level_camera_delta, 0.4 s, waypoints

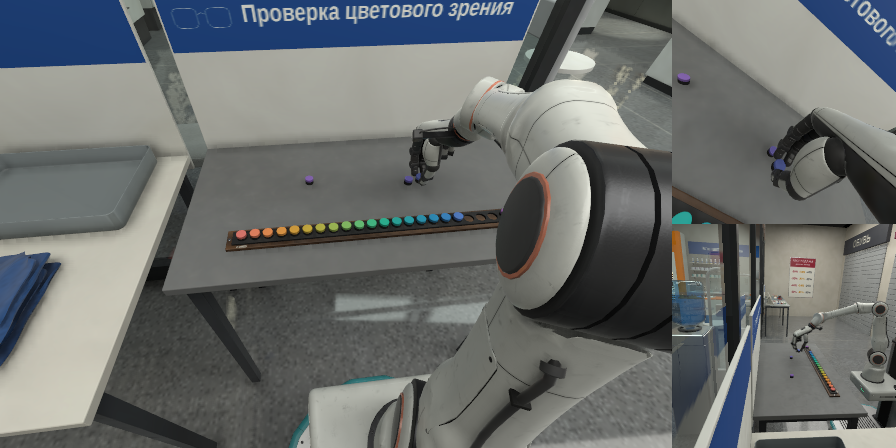R 228 485 629, 0 100 5, -11 -5 99, 15, tips 22 47 176, 33 84 178, 8 83 178, -14 60 80, -31 59 72. Base. Camera 564, 0 73 68, 100 0 0

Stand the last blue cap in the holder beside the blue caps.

R579502431498501501486t500508498i499496499m500496498r500500500l501499501 B501500500
